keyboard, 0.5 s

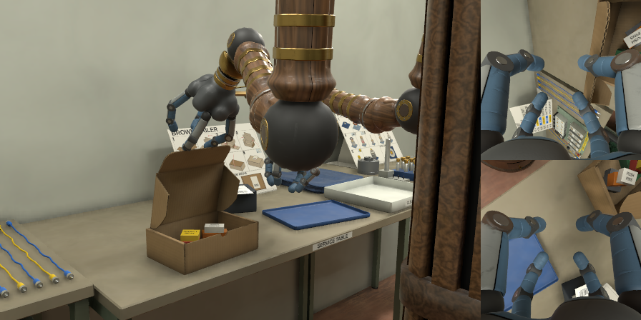R 132 296 1307, -31 91 -29, -80 -7 60, 70, tips 0 -44 179, 45 0 179, 0 45 179, -45 0 179. L -123 138 1162, -48 74 47, 87 49 11, 76, tips 0 48 179, 47 -1 179, 0 -47 179, -44 -1 178. Base. Camera 442, 0 17 99, 100 0 0

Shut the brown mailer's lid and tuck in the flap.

R> x1 L> d13 f23 s13 i8 j8 x2 thumb 0 -3 -1 ring -1 1 0
